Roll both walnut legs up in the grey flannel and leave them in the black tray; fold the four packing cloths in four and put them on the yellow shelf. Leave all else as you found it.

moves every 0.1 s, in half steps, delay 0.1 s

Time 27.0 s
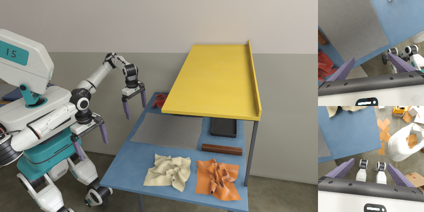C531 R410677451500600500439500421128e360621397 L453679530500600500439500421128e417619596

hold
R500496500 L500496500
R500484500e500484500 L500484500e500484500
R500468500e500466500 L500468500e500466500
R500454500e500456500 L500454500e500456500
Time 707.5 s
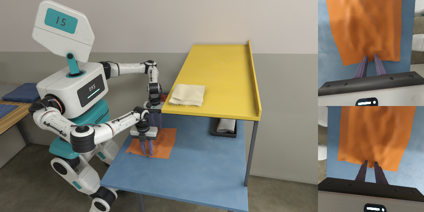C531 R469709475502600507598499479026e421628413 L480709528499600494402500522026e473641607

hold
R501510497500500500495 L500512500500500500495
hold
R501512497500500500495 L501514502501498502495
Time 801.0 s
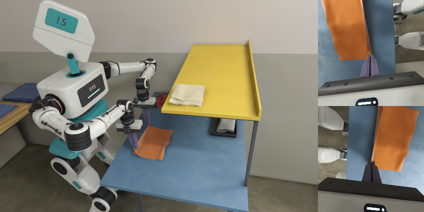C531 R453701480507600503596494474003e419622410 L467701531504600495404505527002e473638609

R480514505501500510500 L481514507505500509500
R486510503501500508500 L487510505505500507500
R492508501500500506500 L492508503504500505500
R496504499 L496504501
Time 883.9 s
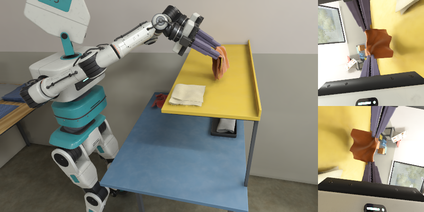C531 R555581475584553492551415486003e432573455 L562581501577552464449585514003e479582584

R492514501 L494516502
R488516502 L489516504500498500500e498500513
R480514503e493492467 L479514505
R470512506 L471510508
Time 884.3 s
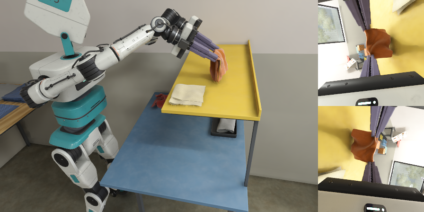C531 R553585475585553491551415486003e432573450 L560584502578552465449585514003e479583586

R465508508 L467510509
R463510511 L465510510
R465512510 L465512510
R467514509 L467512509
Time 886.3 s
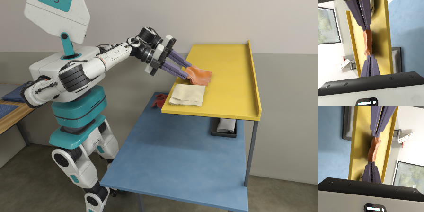C531 R522606483583555491553417485003e424573427 L529606510576555465447583514003e475592605

R484512503 L485512505501500502500
R489508504 L489510504
R492506503 L492506503
R494504502 L496504501
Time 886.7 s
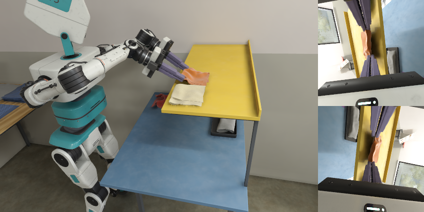C531 R519608484583555492554417485003e424574426 L526608511576555465446583515003e474593606

L498502501
hold
hold
R502498499500500500514 L500498500500500500513
L502498499
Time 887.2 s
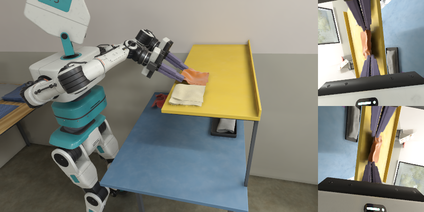C531 R519609484583556492554417485003e423574426 L526609511575556465446583515003e474593606

R502498499
hold
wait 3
R498500501
R494496502 L494496502
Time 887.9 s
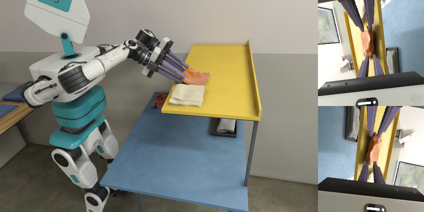C531 R519608484583556491554417485017e424574426 L526608511576555465446583515016e474593606

R488494502 L489494504
R482490504 L483490506
R478488503 L479488507
R476486504 L477486508
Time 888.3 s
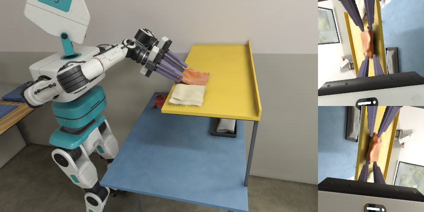C531 R517608485583555491554417485017e423573426 L525608511576555465446583515016e474592607

R476486504 L475486509
R475488507501500502500 L475486509501500502500
R474488505501500504500 L476488510501500504500
R474486505501500504500 L474486511501500504500
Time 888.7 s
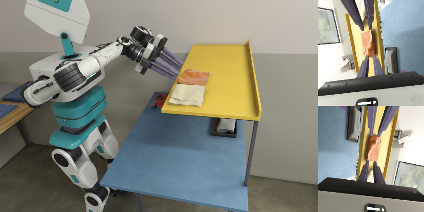C531 R511604486583556492554417485017e421571425 L519604513575556465446583515016e473591608

R472486505501500504500 L473486514501500504500
R470486506499500504500 L474486516502500506500
R468484507500500506500e488480502 L472484516502500506500
R470484506e487480500 L473484514501500504500
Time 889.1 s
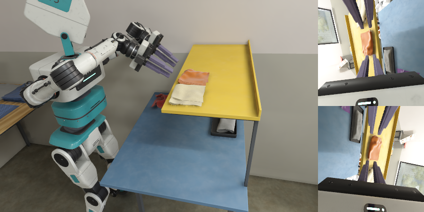C531 R505601487581558492557419485017e419568424 L513601516573558465443581515016e472589609

R472486505501500504500 L475486513501500504500
R480490503 L481488511
R486494503501500502500 L487494507
R492496503 L494498502
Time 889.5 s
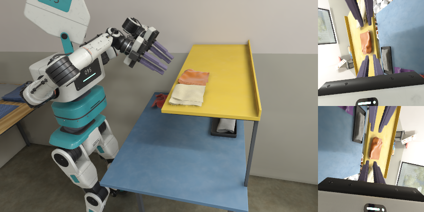C531 R499598488579560493559421484017e417565424 L508598519572560466441579516016e471586611

L498500501
hold
hold
R492508496502500506508 L498506505502500506508
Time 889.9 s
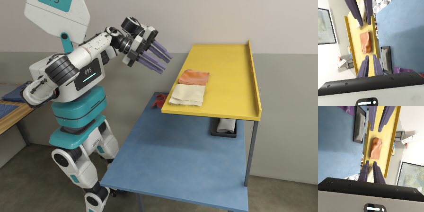C531 R498598488579561493559421484017e417564424 L507598520572561466441579516016e471586611

R483516493503500509500 L494516513506498511500
R475524490503500516500 L493524522508496516500
R468532488505500520500 L490532527509496520500
R465536485505500521500 L490538531512496523500e496500508
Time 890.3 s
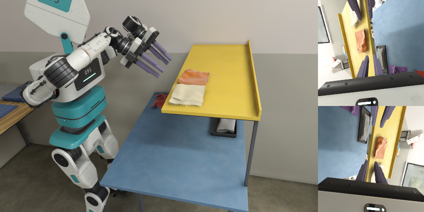C531 R495601487575566494564426483025e416565422 L506601522568567469435574518017e471586611

R462538483506500523500 L488542534512494523500e496498506
R461540480507502525500 L487542534513494525500
R463542479507500525512 L487544534513496525516
R467542478505500521500 L487544536514496521500
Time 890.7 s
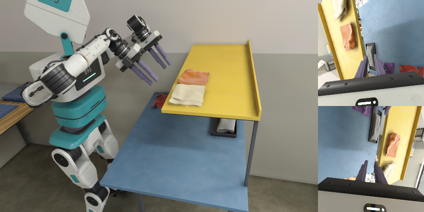C531 R487609483562578497576438479025e415569418 L503610529556580478423560521024e470587613

R470540475505500520500 L488546538513494519500
R471542472504500518500 L488548538514494516500
R472542469505500515500 L488550538515496512500
R472544468505500513500 L487552541515496512500
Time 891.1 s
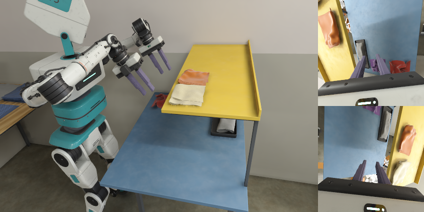C531 R479619477549587501585452477037e413574412 L500621538543590489414544524040e469589615

R474544467503500514500e479520471 L487552543515496512500
R474544467503500516500 L489554542515496512500
R475544464503502516500 L489554542514496510500
R474546462503500514500 L487554543514496510500
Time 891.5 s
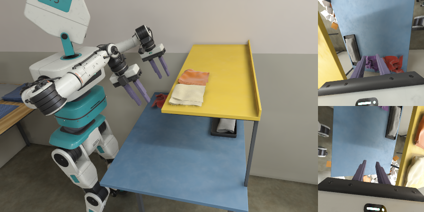C531 R473629470540592504589462475037e409579405 L498633548535594500410534526040e468593618

R474544462503500514500 L487552543515496512500
R475542464503500514500 L489552540515496512500e493512511
R475542466503500514503 L488552538514496510504e493506509
R475540466505500513500 L488550538514496510500e494512508
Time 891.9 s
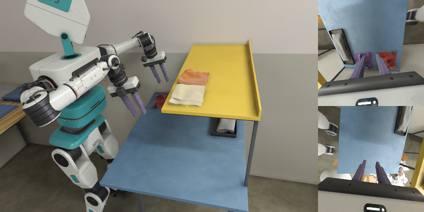C531 R468638462530595506593472475037e404585399 L495644557527595511406524526040e466597621

R476540468505500513500 L490546537514496510500e496518508
R479538469502500512500 L491544535512498509500e493512509
R479536471501500510500 L492544532509500507500
R479534471501500510500 L492542530506500506500
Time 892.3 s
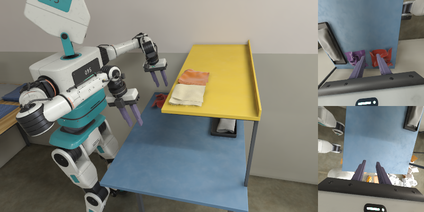C531 R463647455521597509595482474040e399591395 L493655565521596521405515526044e464600623

R479534471503500509500 L490542531506500506500
R481534471503502508500 L492542530506500504500
R482534472501500508500 L491540529506500504500
R482534472501500508500e482506491 L493540528506498506500
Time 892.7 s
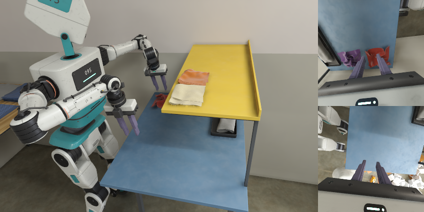C531 R458654449515598511596488473040e394595391 L491664571517595525404510527044e461603627

R482532472503500508500e477508489 L493540528506498506500
R482530472503500508500 L493538528506500506500
R481530475501500510500 L492536526506500506500
R484528478501500508500 L493534523504500505500
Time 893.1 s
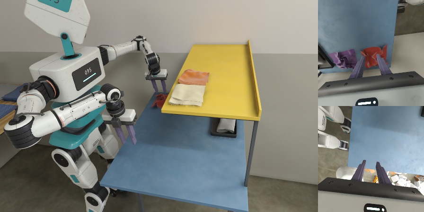C531 R454661443509599512596495474040e389598389 L489672577512595530404504526044e459605629

R486526479503500508500 L495530521504500505500
R490518484 L497522516
R495510491499500504500 L497514510503500501500
R497504497499500503500 L498506505
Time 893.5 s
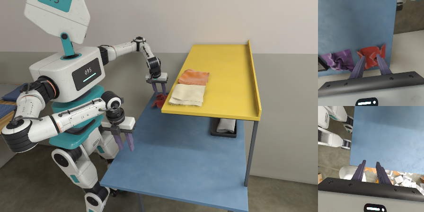C531 R452666439504599514596500474040e387600388 L488678581509594533404500526044e458607630

hold
hold
hold
R500500500 L503510503
L505520507
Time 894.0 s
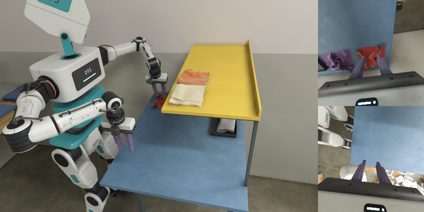C531 R452666439503599513596500473040e387600388 L488679582509594533404500526044e458607630

L506528511
L509534514502500499500
L510538516
L507540514
